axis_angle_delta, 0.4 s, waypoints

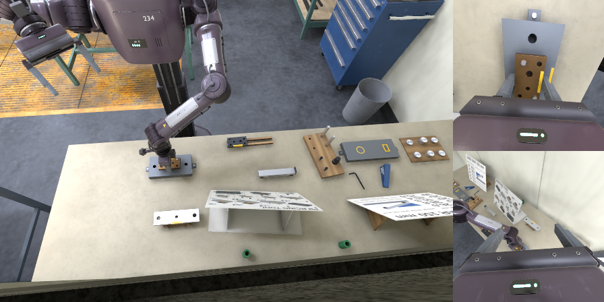R 451 -129 1477, 57 49 -65, 69 -72 6, 110. L 437 1 904, 1 0 -100, -100 1 -1, 56. Base. Camera 938 216 1922, -47 6 -88, 9 100 2

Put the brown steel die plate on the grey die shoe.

right position: 0.0 0.0 0.0; rotation: -0.60 -0.80 0.04 0.1
left position: 0.0 0.0 -0.8; rotation: -0.62 -0.78 -0.02 0.1; gripper: 4.6
base: 0.0 0.0 0.0
